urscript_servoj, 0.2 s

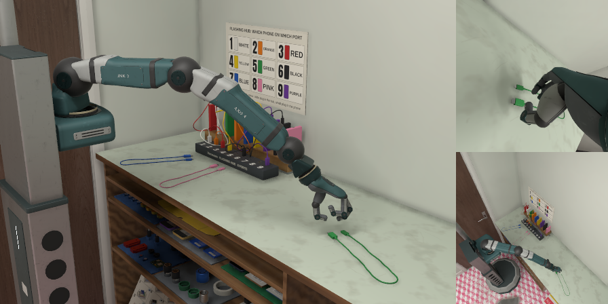R joints 52 80 49 11 -13, 530 -597 45, -8 -13 -99, 74 -67 3, 13, tips 18 28 107, 17 67 108, 6 44 74. Torso joints 741. Base. Camera -550 -1573 732, 56 76 -32, 80 -60 -1
servoj([0.9128, 1.4021, 0.8517, 0.2002, -0.2290])
rq_move(221)
set_thumb([0.018, 0.028, 0.107])
set_index([0.017, 0.067, 0.108])
set_middle([0.006, 0.044, 0.074])
set_torso([0.741])
set_base([0.000, 0.000, 0.0000])

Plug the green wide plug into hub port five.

servoj([0.9369, 1.4604, 0.7544, 0.2317, -0.2378])
rq_move(220)
set_thumb([0.017, 0.028, 0.106])
set_index([0.017, 0.068, 0.108])
set_base([0.000, 0.000, -0.0002])
